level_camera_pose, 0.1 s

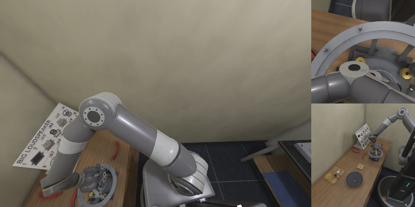R -303 794 81, 38 92 13, 22 5 -98, 37, tips 0 29 122, 30 -53 60, 0 90 177, -30 -54 58. Base. Camera 865, 0 75 66, 100 0 0
R424698270538592513522505402037t500500500i500500500m500500500r500500500 B500500500

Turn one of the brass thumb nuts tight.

R420699270537592513521505402032t500500503i500501500m500495502r500501500
